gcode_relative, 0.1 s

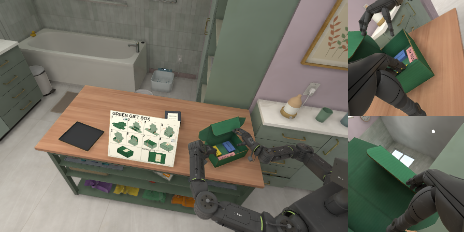R 580 10 156, 74 14 -66, 65 9 75, 81, tips 13 -9 104, 18 89 104, 3 88 106, -10 89 102, -24 87 86. L 552 217 89, 2 -11 -99, -9 99 -11, 81, tips 13 11 103, 18 -89 104, 4 -90 105, -11 -90 102, -23 -87 86. Base. Camera 71 751 1074, 63 -35 -70, -41 -91 8

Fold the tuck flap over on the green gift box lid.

T1 G91 G1 X-8.7 Y-2.3 Z3.1 A-0.1 B0.7 C0.9 S80.6
T1 M100 (middle) 0.0 1.5 0.0
